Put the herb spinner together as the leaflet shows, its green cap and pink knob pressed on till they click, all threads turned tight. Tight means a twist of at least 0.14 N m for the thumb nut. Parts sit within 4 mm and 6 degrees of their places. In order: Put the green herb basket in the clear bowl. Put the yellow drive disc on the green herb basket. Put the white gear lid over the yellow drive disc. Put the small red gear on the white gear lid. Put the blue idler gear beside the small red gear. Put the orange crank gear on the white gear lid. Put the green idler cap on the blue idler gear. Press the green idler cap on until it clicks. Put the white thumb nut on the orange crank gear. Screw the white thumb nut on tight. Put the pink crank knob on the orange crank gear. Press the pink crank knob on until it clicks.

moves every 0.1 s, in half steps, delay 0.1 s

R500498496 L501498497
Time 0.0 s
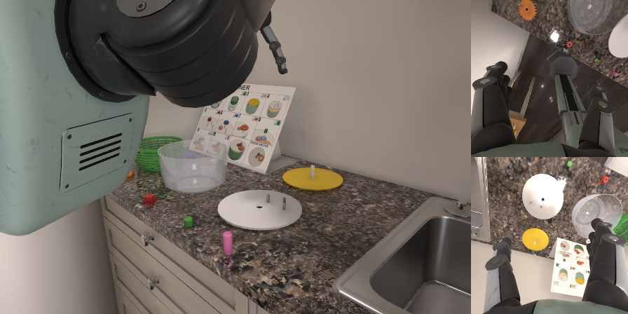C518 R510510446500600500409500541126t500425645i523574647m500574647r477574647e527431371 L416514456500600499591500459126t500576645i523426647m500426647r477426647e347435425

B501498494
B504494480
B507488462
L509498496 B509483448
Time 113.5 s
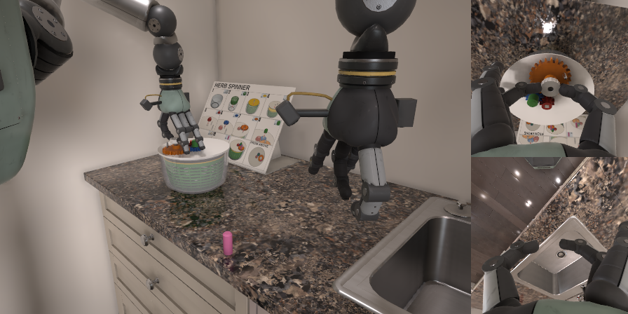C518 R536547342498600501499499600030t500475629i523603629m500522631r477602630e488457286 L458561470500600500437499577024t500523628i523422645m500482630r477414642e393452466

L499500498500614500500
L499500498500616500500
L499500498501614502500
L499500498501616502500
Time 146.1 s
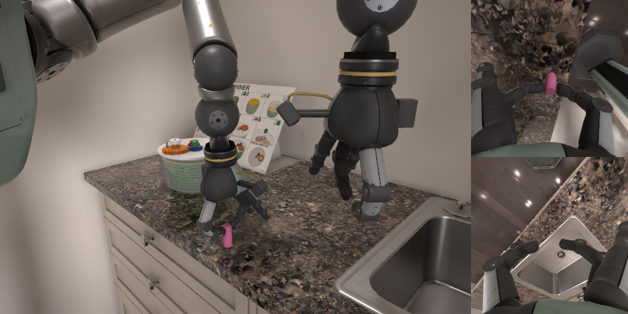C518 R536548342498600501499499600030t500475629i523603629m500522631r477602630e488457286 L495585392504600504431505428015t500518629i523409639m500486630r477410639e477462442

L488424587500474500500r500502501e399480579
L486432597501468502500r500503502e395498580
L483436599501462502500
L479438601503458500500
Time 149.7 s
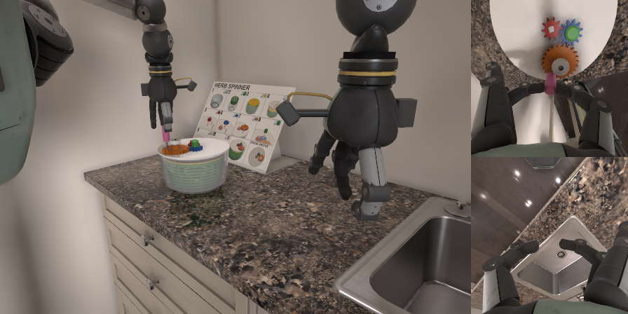C518 R536547342498600501499499600030t500475629i523603629m500522631r477602630e488457286 L452554473498600505535505407015t500518629i523416643m500486630r477422644e384452462

L499516498
L497512500
L496506498
hold
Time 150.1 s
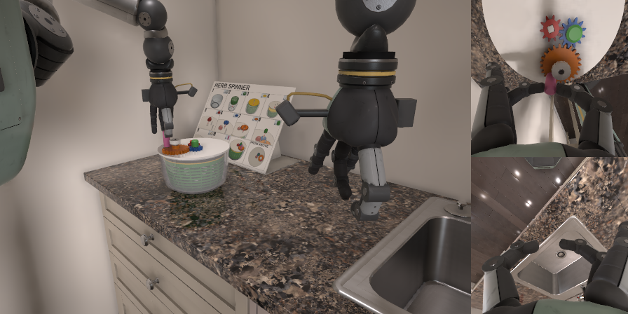C518 R536547342498600501499499600030t500475629i523603629m500522631r477602630e488457286 L452558473498600505535505407015t500518629i523416643m500486630r477422644e385453463

hold
L499498498
hold
Lt500497499i500496498m500505498r500500501
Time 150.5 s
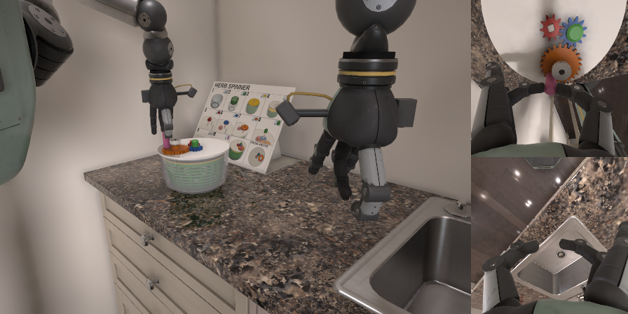C518 R536547342498600501499499600030t500475629i523603629m500522631r477602630e488457285 L452558473499600505535505407015t500518629i523416643m500486630r477422644e385453463

Lt500499500i500499499m500502500r500500501
L497496497t500501500i500501500m500499500r500501500
L497494497i500501501r500501500
Lt500501500
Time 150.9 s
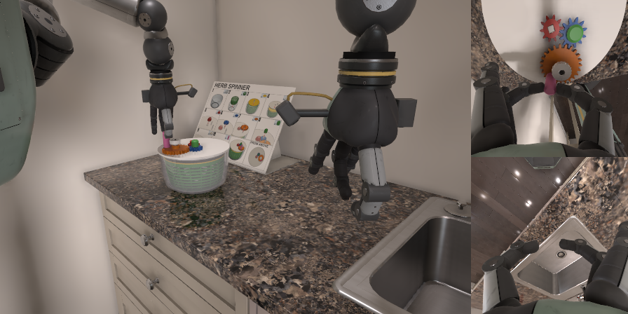C518 R536547342498600501499499600030t500475629i523603629m500522631r477602630e488457286 L452558473499600505535505407016t500519629i523416643m500485631r477422645e385453463

L499496498t500501500m500499500
L499492498t500503500i500497499m500496500r500495497
L497480497t500507500i500492495m500493500r500488494
L496470498497500500500t500505500i500488492r500486492
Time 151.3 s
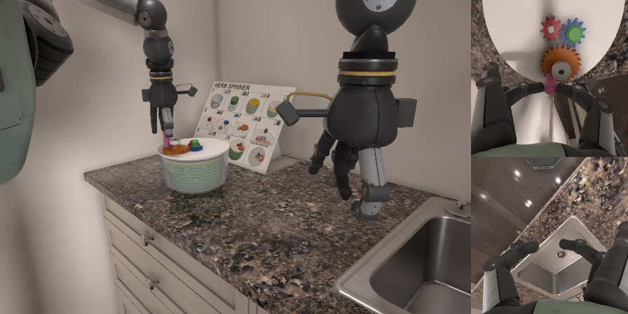C518 R536547342498600501499499600030t500475629i523603629m500522631r477602630e488457286 L452557473499600505535505407019t500520629i523414642m500483631r477421644e385453463

L496472498493500498500t500502500i500492494m500497500r500484490
L497478500492500497500i500490492r500487491
L497486500r500490493
L499494498497500500500i500494495
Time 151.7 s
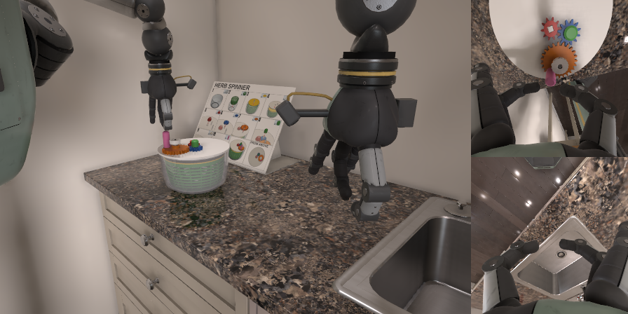C518 R536547342498600501499499600030t500475629i523603629m500522631r477602630e488457285 L452552473500600501535501406029t500524629i523404635m500478631r477403634e383451461

Li500497497r500498498
Li500498498r500499499
hold
hold
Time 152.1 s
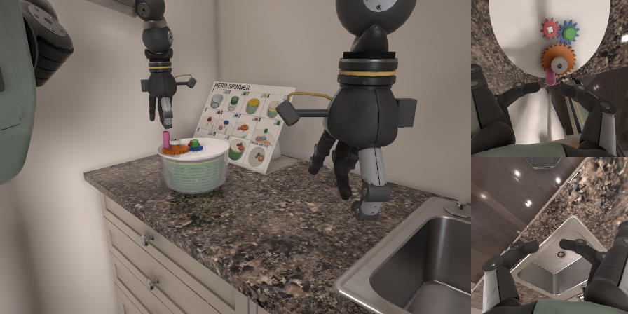C518 R536547342498600501499499600030t500475629i523603629m500522631r477602630e488457286 L452551473500600500535500406028t500524629i523398630m500478631r477398630e383451461

L496498498502500499500t500496500m500504500
L497500497t500495500m500505500
Lm500505500
L497498497t500496500m500505500
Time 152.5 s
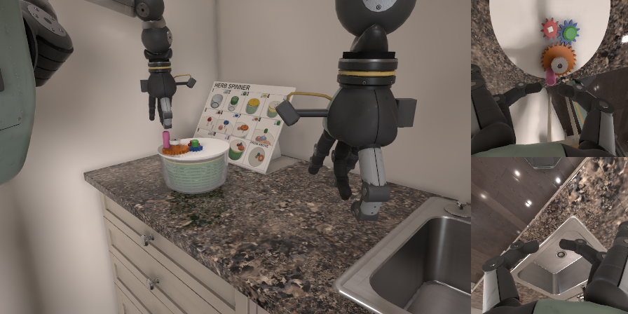C518 R536547342498600501499499600030t500475629i523603629m500522631r477602630e488457285 L452552473500600500535500406022t500521629i523398629m500482631r477398629e383451461

Lm500505500
Lt500497500m500505500
L497500497t500497500m500505500
L497502497t500496500m500505500
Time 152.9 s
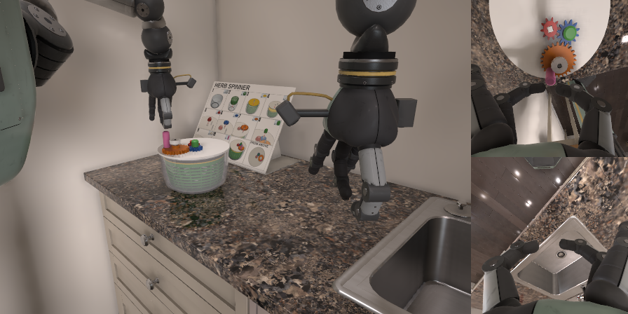C518 R536547342498600501499499600030t500475629i523603629m500522631r477602630e488457286 L452551473500600500535500406013t500518629i523398629m500487631r477398629e383451461

L499504498t500496500m500505500
L499504498t500495500m500505500
L497506497t500495500m500505500
L496506498t500495499
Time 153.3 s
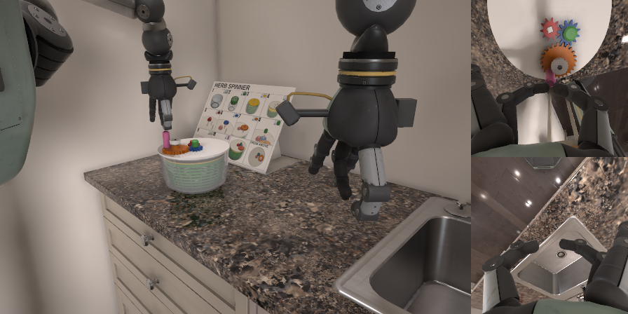C518 R536547342498600501499499600030t500475629i523603629m500522631r477602630e488457286 L452553473500600500535500406003t500513630i523398629m500493631r477398629e383452461

Lt500495499
Lt500495499
Lt500499499m500503499
Lt500499498i500504503m500505497r500503503
L497500497t500499498i500506505r500505504
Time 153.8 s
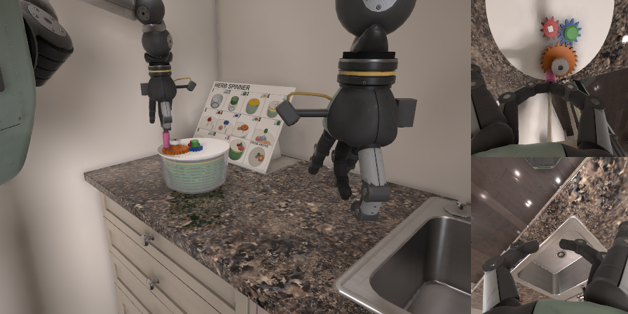C518 R536547342498600501499499600030t500475629i523603629m500522631r477602630e488457286 L451554473500600500535500406000t500509630i523398629m500495631r477398629e383452462

L497504497i500506505m500504498r500505504
L499508498t500498499i500505504r500504503
L499512498i500506504r500505504
L497516497t500494497i500504503m500510494r500505504
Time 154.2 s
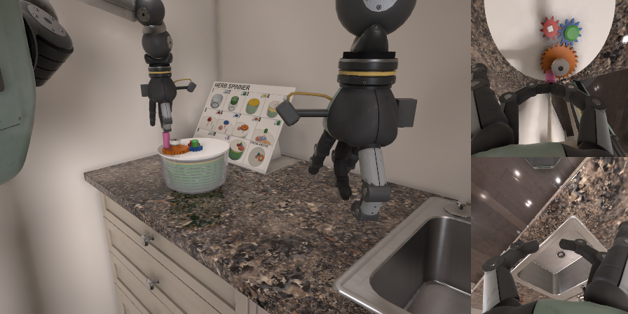C518 R536547342498600501499499600030t500475629i523603629m500522631r477602630e488457286 L452554473500600500535500406000t500510629i523404635m500496630r477403634e383452462

L497520497t500490494i500505504m500516489r500506504
L499524498t500488494i500507504m500518488r500505504
L497526500t500489495i500507504r500506504
L496526501i500506503m500517490r500506503
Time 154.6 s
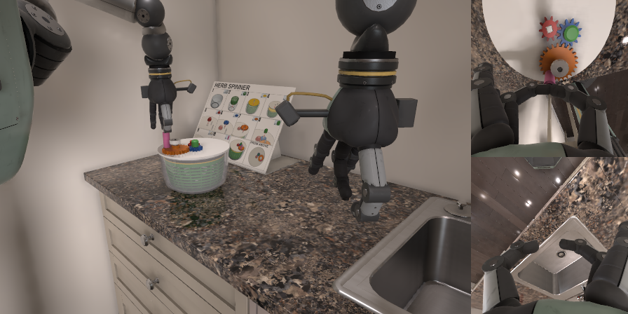C518 R536547341498600501499499600030t500475629i523603629m500522631r477602630e488457286 L452555472501600501535500406000t500509626i523410639m500497627r477409638e384453463

L496528501i500507504m500517491r500502501
L496530501i500507504r500503502
L496532501r500505503
Li500503501r500504502
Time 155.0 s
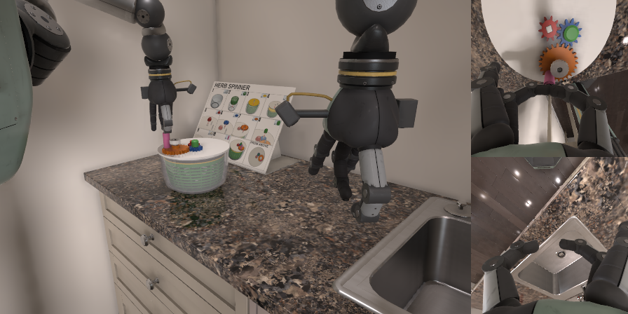C518 R536547341498600501499499600030t500475629i523603629m500522631r477602630e488458286 L452556472501600501535501406000t500508625i523419644m500496626r477413641e384453463

hold
Li500501500r500501500
Lr500502501
Lr500503501
L498500504500500500500t500490498m500517493r500503501
L498486504498500501500t500498502i500493497m500507500r500496498
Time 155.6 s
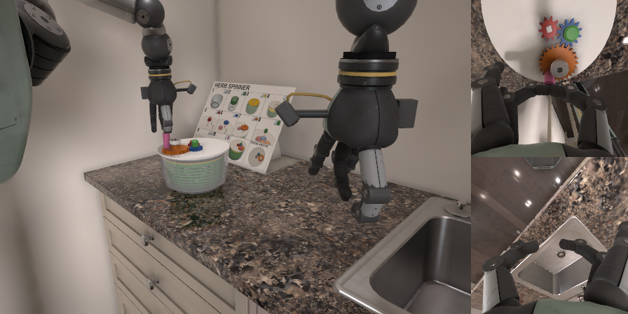C518 R536547341498600501499499600030t500475629i523603629m500522631r477602630e488458286 L452556472501600501535501406000t500508625i523422645m500496626r477419644e384453463

L497468503498498501500t500516508i500486492m500484508r500485491
L488430513500488500500t500528509i500479487m500467509r500482489
L477398528500474500500t500528507i500482487m500467508r500484489
L470394545500458500500r500489492
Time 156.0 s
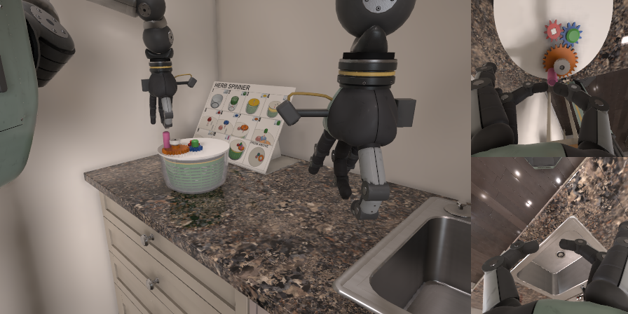C518 R536548343498600501499499600030t500475629i523603629m500522631r477602630e488457286 L451549475500600500539501408018t500520633i523409638m500484635r477409638e382450459

L469408556500448500500i500495495r500494495
L477434549500460500500i500497498
L485456537500476500500
L492478518
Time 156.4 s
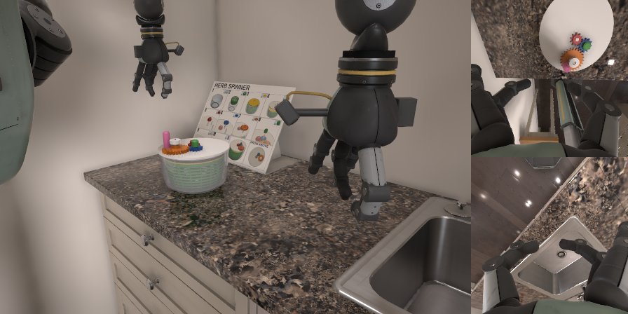C518 R536547342498600501499499600030t500475629i523603629m500522631r477602630e488457286 L446529485500600500566500425058t500538636i523398629m500463639r477398630e379443452

L494492502t500501500
hold
hold
L497498497
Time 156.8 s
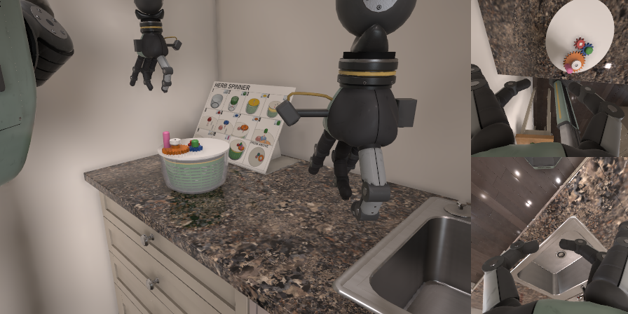C518 R536547342498600501499499600030t500475629i523603629m500522631r477602630e488457285 L445526488500600500569500427060t500540637i523397629m500462639r477398629e380441451

hold
hold
hold
hold
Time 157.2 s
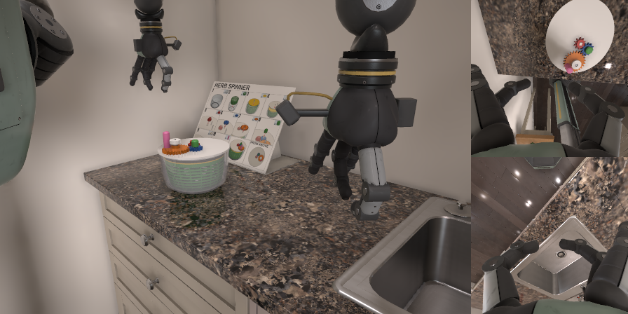C518 R536547342498600501499499600030t500475629i523603629m500522631r477602630e488457286 L445526488500600500569501427060t500540637i523397629m500462639r477398629e380441451

hold
hold
hold
hold
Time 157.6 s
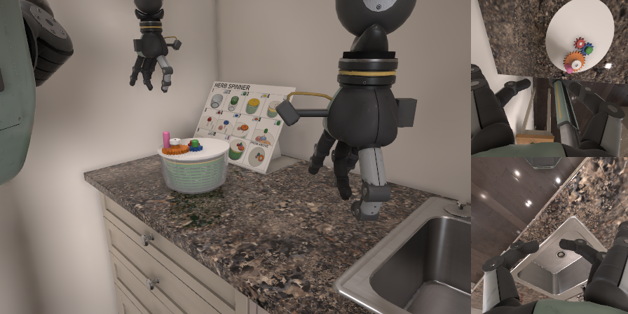C518 R536547342498600501499499600030t500475629i523603629m500522631r477602630e488457286 L445526488500600501569501427060t500540637i523397629m500462639r477398629e380441451

hold
hold
hold
hold
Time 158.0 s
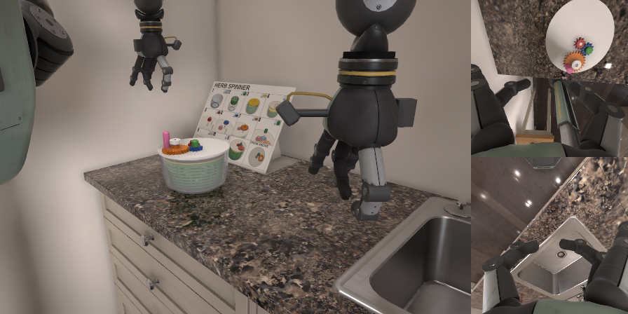C518 R536547342498600501499499600030t500475629i523603629m500522631r477602630e488457286 L445526488500600501569501427060t500540637i523397629m500462639r477398629e380441451

done
